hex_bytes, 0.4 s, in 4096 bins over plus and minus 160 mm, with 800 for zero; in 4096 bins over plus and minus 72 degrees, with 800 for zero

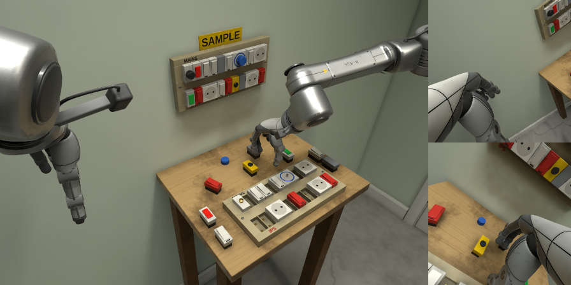R 139 538 649, -1 100 -1, -54 1 84, 58, tips 13 14 133, 26 87 135, 7 88 135, -11 45 67. L -209 290 296, 0 100 0, 56 0 -83, 104, tips 9 10 133, 25 -112 135, 6 -113 135, -11 -113 131. Base. Camera 605, -1 60 80, 100 2 0

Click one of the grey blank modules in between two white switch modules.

6D9BB88458027E47F56FB8008008008008008008008008008007EB820800800800800800800000800800800800800800800800800800800800800800800
